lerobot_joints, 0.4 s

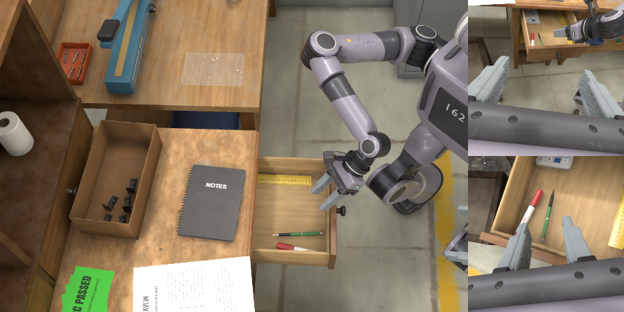R joints 109 28 -106 110 -118 83 105, 521 -139 153, 64 -17 -75, -33 -94 -7, 42. L joints 82 46 -31 97 -74 90 -5, 457 184 382, 32 -76 -57, -90 -44 8, 94. Torso joints 128. Camera 1052 310 1534, -28 -44 -86, -76 64 -8
{"right_j1.pos": 108.8, "right_j2.pos": 28.4, "right_j3.pos": -105.5, "right_j4.pos": 109.5, "right_j5.pos": -117.9, "right_j6.pos": 83.3, "right_j7.pos": 105.2, "right_grip.pos": 45, "left_j1.pos": 82.3, "left_j2.pos": 45.8, "left_j3.pos": -30.8, "left_j4.pos": 97.5, "left_j5.pos": -74.2, "left_j6.pos": 89.7, "left_j7.pos": -4.6, "left_grip.pos": 100, "t1.pos": 127.8}

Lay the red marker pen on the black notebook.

{"right_j1.pos": 102.3, "right_j2.pos": 26.4, "right_j3.pos": -103.0, "right_j4.pos": 96.2, "right_j5.pos": -116.8, "right_j6.pos": 78.7, "right_j7.pos": 111.4, "right_grip.pos": 34, "left_j1.pos": 82.3, "left_j2.pos": 45.8, "left_j3.pos": -30.8, "left_j4.pos": 97.5, "left_j5.pos": -74.2, "left_j6.pos": 89.7, "left_j7.pos": -4.6, "left_grip.pos": 100, "t1.pos": 127.8}
